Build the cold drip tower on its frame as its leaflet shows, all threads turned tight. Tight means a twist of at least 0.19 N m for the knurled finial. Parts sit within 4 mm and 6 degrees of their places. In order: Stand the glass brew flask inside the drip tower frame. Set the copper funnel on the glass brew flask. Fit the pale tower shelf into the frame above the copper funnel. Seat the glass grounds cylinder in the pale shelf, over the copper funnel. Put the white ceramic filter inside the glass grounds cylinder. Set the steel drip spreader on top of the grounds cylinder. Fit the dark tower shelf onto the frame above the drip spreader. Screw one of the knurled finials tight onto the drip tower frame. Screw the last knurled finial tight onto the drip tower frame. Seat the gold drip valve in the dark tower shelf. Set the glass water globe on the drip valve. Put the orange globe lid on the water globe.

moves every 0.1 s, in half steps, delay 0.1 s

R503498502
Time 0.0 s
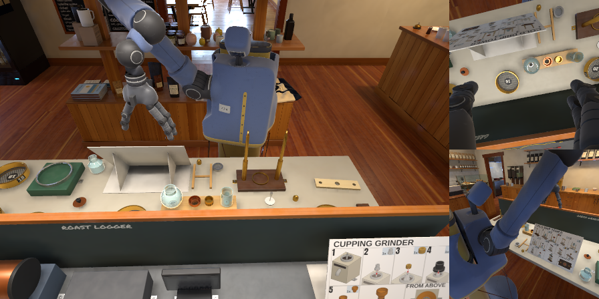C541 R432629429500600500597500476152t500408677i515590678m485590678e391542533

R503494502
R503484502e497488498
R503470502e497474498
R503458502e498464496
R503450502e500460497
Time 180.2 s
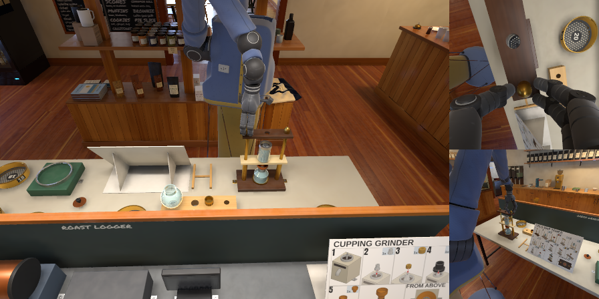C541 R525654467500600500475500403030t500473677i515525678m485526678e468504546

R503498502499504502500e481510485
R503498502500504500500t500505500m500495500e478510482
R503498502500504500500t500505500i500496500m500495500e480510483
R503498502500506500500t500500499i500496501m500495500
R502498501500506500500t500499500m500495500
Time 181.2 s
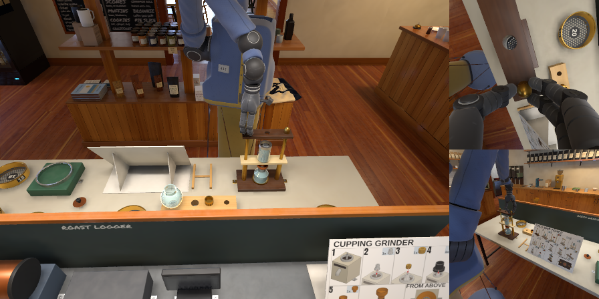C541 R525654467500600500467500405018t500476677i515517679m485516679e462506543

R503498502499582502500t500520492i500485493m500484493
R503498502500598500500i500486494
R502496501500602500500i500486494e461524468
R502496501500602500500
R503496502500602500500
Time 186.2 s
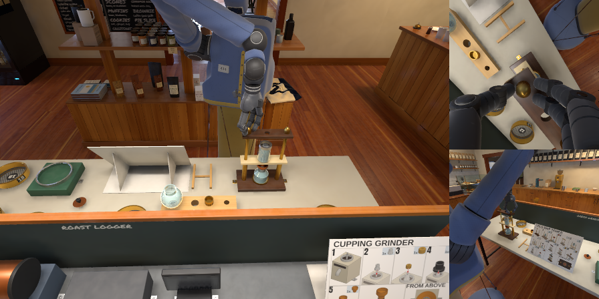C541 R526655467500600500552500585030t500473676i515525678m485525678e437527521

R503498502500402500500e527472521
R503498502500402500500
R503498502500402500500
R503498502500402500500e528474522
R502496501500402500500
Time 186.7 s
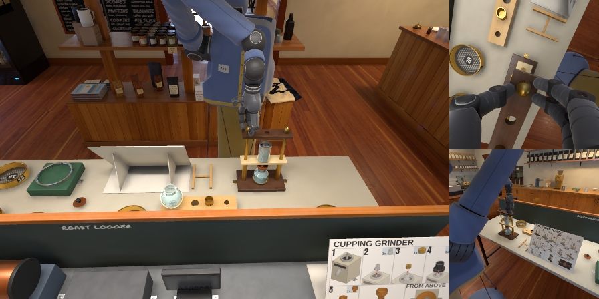C541 R526655467500600500461499592030t500473676i515525678m485525678e443519528

R502498501500400500500
R502498501498402499500e530476523
R503498502498422499500
R503496502500460500500
R502498501
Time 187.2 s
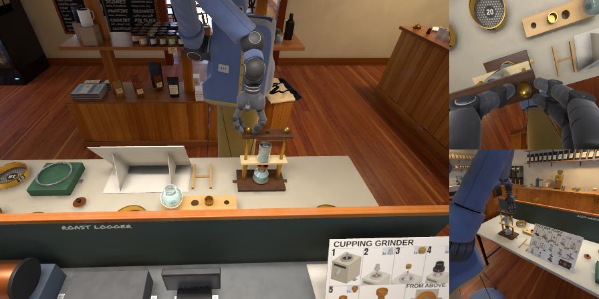C541 R526655467500600500404500527030t500473676i515525678m485525678e452511535

hold
hold
R503498502500502500500t500504500i500495500m500495500
R503498502500504500500
R502498501500504500500t500504500m500495500
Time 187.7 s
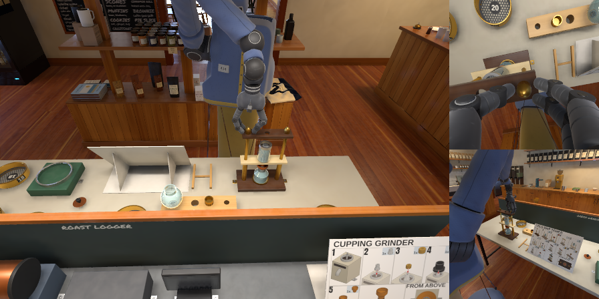C541 R525655467500600500403500523029t500473676i515525678m485525678e452511535

R502498501500504500500t500504500i500495500m500495500
R502498501500506500500t500499500i500495500m500495500
Rt500499500m500495500
R503498502500504500500i500495500m500495500
R504498501500506500500i500495500m500495500
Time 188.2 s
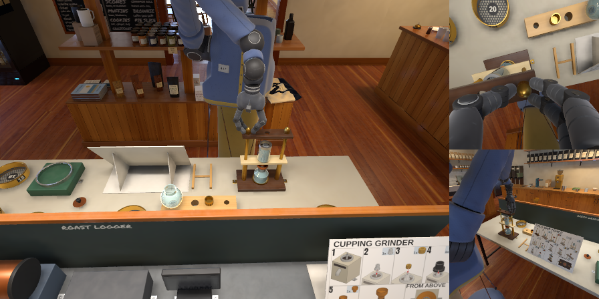C541 R525655467500600500404500527019t500475677i515517678m485517678e451512535

Ri500499500m500499500
R503498502499510502500t500511497i500493497m500493497
R503498502499544502500t500521492i500486493m500485493
R504498501500580500500t500528487i500480490m500479490e474524477
R503498502500594500500t500526488
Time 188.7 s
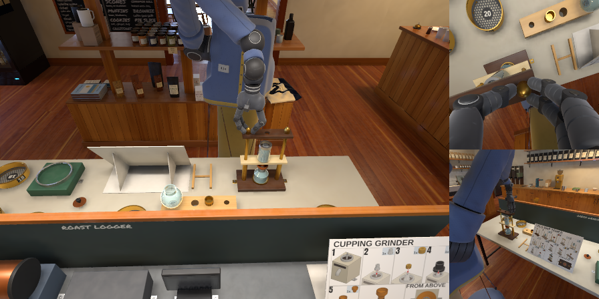C541 R525655467499600500410500544015t500477676i515515678m485514678e450513533

R503496502500596500500t500526488i500480491m500478490
R503496502500596500500e472530471
R503496502500596500500
R503496502499596502500e477530474
R503496502500596500500
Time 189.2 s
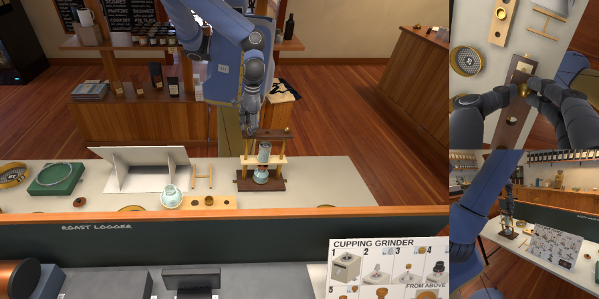C541 R525655467500600500480500598013t500479676i515514677m485514677e441521526

R503496502500596500500e478530475
R503496502500596500500
R503496502499596502500
R503496502500596500500e484530477
R503496502500596500500
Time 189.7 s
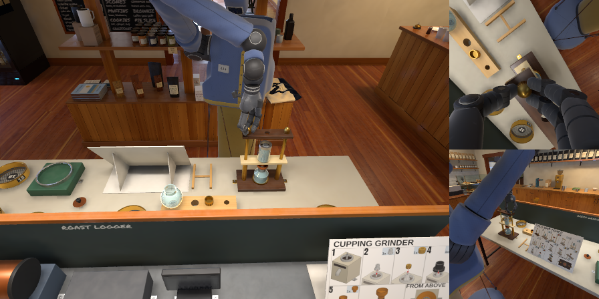C541 R525655467500600500566500575013t500479676i515514677m485514677e435529520

R503496502502596501500
R503496502502596501500e488530479
R503496502500590500500
R503496502499556502500
hold
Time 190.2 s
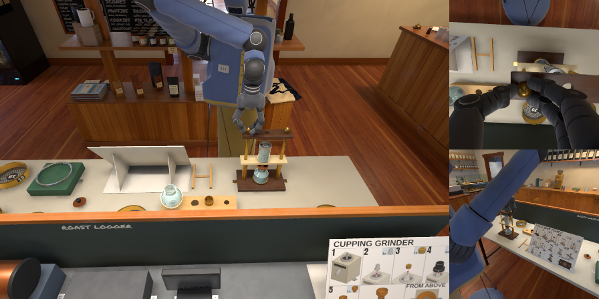C541 R525655467500600500600500494013t500479676i515514677m485514677e430537514

R503496502500502500500
hold
R503496502500504500500
R503496502500516500500
R503496502500530500500
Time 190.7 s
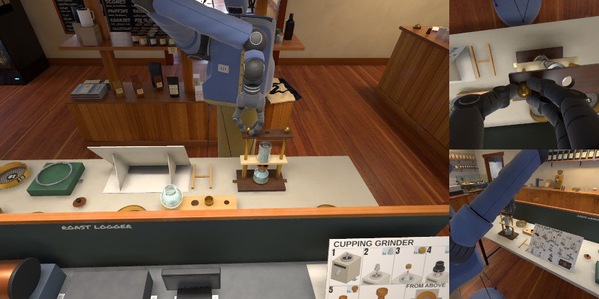C541 R525655467500600500599500485013t500479676i515514677m485514677e430538514

R503496502500536500500e502508494
R503496502500538500500
R503496502500538500500
R503496502502536501500
R503496502502522501500
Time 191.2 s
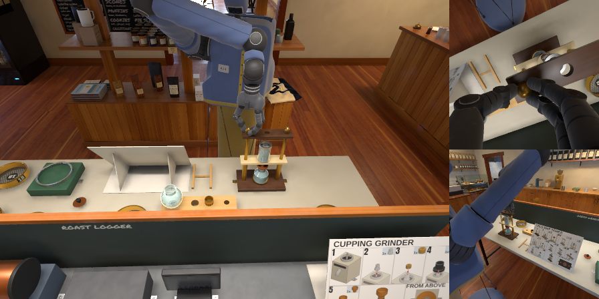C541 R525655467500600500589500455013t500479676i515514677m485514677e428541512

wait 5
R503494502
hold
hold
Rt500514495i500491497m500489496
Rt500501500i500499500m500499500
Rt500498500i500501500m500501500
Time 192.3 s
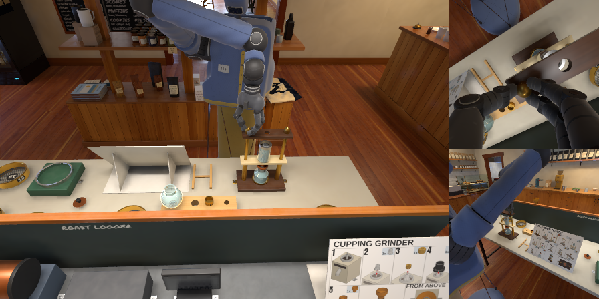C541 R525655467500600500585500447013t500478676i515514677m485514678e428541512

R503490502t500497500i500503500m500503500
R503466502499500502500t500497499i500503499m500503499
R500440500t500492499i500511499m500511499e510450534
R490426490500490500500t500485500i500519500m500519500e514428554
R478424480500480500500t500489501e506442548
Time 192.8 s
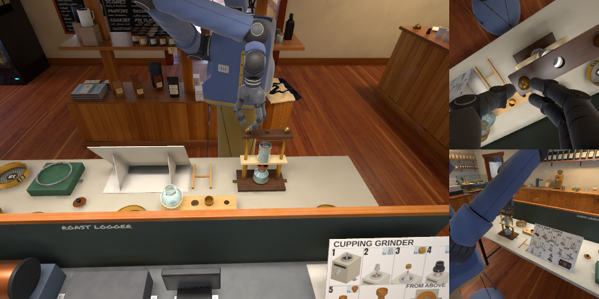C541 R525646466500600500586500448027t500472676i515521677m485521677e429536516

R460470460500474500500t500494501i500511501e491482520
R441534442500470500500m500504500e481516492
R433572431500466500500e477534477
R435580435500466500500e474548467
R436578441499466502500e471554465
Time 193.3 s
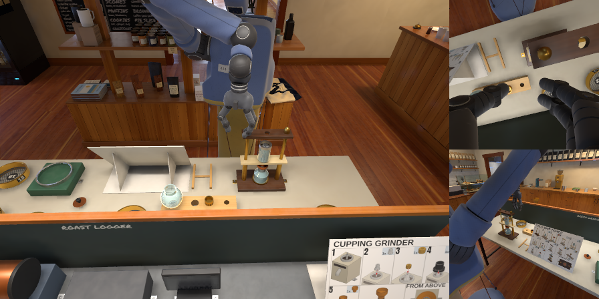C541 R510649452500600501597500474050t500463677i515535678m485536678e427531520

R440576443497466500500e477550470
R441578444497466500500e485546472
R443584445497466500500e489546470
R448590449497466500500e493550468
R454598453497466500500e497554466
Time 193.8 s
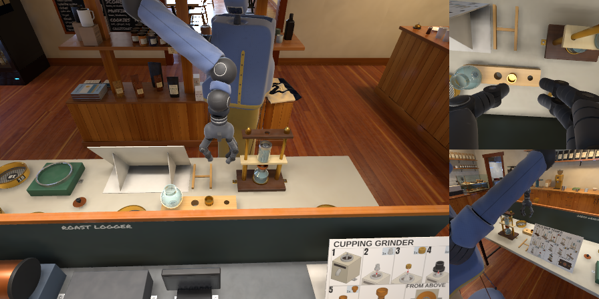C541 R493672436500600501600500507050t500463677i515535678m485536678e421544512

R463606462497466500500e501560464
R470608469497466500500
R479606481497468500500e493578461
R488602489497472500500e481594460
R495582497497480500500e483582469
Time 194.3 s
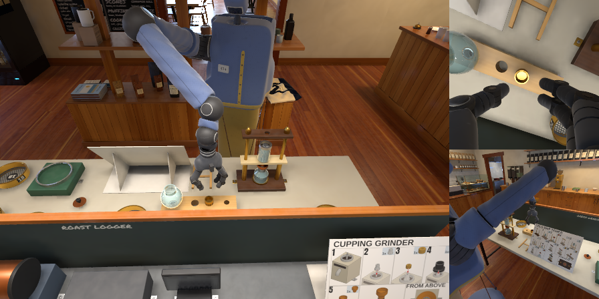C541 R484702426500600501592500538050t500463677i515535678m485536678e421560503

R498556499497490500500
R504526501
hold
hold
R502498501500500500500
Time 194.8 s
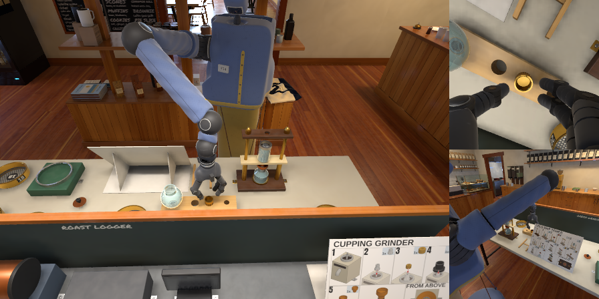C541 R483713426500600500590500545050t500463677i515535678m485536678e418572498

hold
R500518500
R498540499
R500548500e496548485
R502542501e486560485
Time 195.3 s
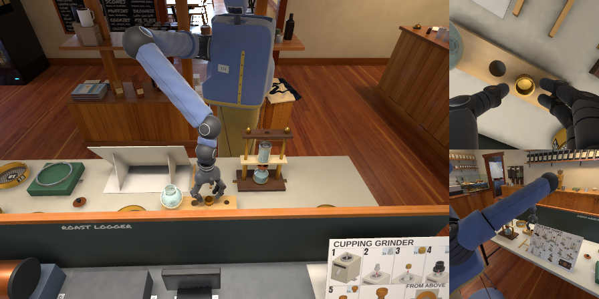C541 R483719426500600500589500545050t500463677i515535678m485536678e418575497

R500524503e488546489
hold
hold
hold
Rt500503500i500497500m500498500
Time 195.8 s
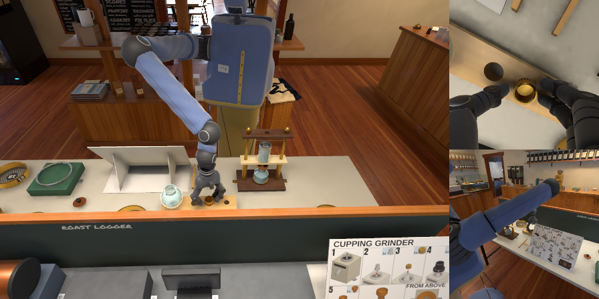C541 R482724426500600500590500545050t500463677i515535678m485536678e416583495

Rt500505500i500495500m500495500
Rt500505500
Rt500505500i500495500m500495500
Rt500505500i500495500m500495500
Rt500505500i500495500
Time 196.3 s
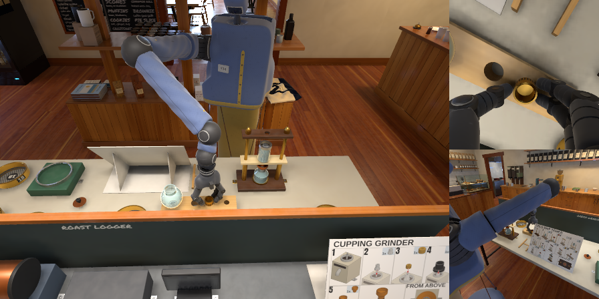C541 R482724426500600500590500545039t500469677i515530678m485530678e416583495

Rt500505500i500495500m500496500
Rt500500499i500495500m500495500
Rt500503499i500498499m500498499
Rt500510497i500493498m500493498
Rt500519494i500489496m500489496
Rt500521493i500486496m500487496
